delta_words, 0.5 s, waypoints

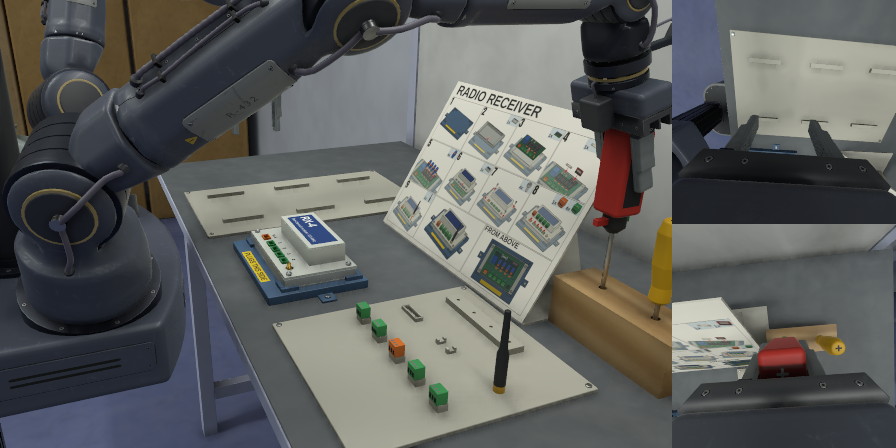R 355 225 734, 28 95 12, 37 0 -93, 42. L -158 277 1224, 0 100 0, 93 0 37, 72. Base. Camera 443, 0 37 93, 100 0 0

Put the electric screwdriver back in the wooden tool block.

R down 52 near 1 close 10 L right 0 B500500500
